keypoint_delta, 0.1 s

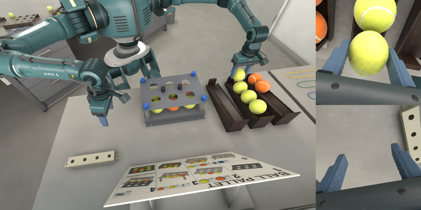R -220 464 326, -14 99 0, -4 0 -100, 70. L 385 528 594, 0 100 -1, -99 0 -13, 57. Base. Camera 626, -4 79 62, 100 6 0

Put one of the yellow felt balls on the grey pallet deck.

R500500500 L487451494504500502495500501 B500500500
